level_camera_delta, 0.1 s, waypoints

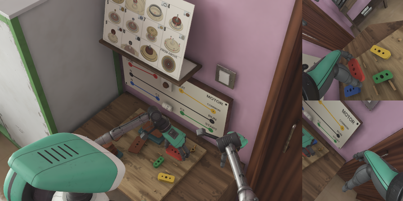R 251 1112 789, 0 100 0, 48 0 88, 96, tips 15 -12 123, 21 106 124, 4 106 125, -13 107 122, -28 104 102. L 65 1301 933, 7 99 10, -80 0 60, 82, tips 15 4 125, 24 -94 126, 6 -93 125, -10 -42 56, -22 -41 52. Base. Camera 1385, -2 72 69, 100 3 0

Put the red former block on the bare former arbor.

R500500500 L436447558500498500485t500485502i500504500m500511499r500498499l500500499 B500499500
